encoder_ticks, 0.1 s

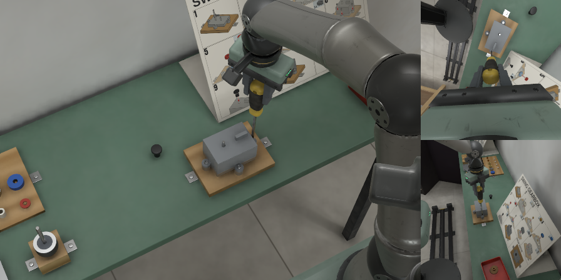R joints -27 11 -24 116 5 55 62, 451 33 220, -2 -1 -100, 88 47 -2, 31. Torso joints 505. Camera -165 480 1331, 44 -25 -86, -47 -88 1
1744,2168,1771,3369,2103,2677,2749,31,505

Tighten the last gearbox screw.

1780,2163,1814,3371,2087,2673,2449,25,505
